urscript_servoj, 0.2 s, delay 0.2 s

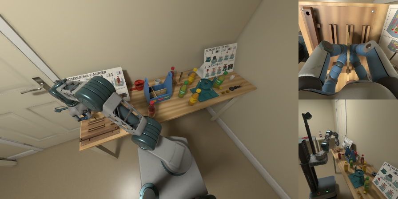R joints -52 -5 36 81 0 63 91, 414 511 111, 0 0 -100, 83 -56 0, 7, tips 0 -12 157, 13 0 157, 0 13 157, -13 0 156. Torso joints 575. Base. Camera 13 150 733, 59 -11 -80, -19 -98 0
servoj([-0.9021, -0.0820, 0.6279, 1.4169, -0.0058, 1.0923, 1.5867])
rq_move(244)
set_thumb([0.000, -0.012, 0.157])
set_index([0.013, 0.000, 0.157])
set_middle([0.000, 0.013, 0.157])
set_ring([-0.013, 0.000, 0.156])
set_torso([0.575])
set_base([0.000, 0.000, 0.0000])

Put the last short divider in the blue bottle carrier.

servoj([-0.8107, -0.1120, 0.3187, 1.7442, 0.0016, 1.0765, 1.3832])
rq_move(255)
set_thumb([0.000, -0.002, 0.151])
set_index([-0.005, 0.000, 0.147])
set_middle([0.000, -0.003, 0.148])
set_ring([0.002, 0.000, 0.148])
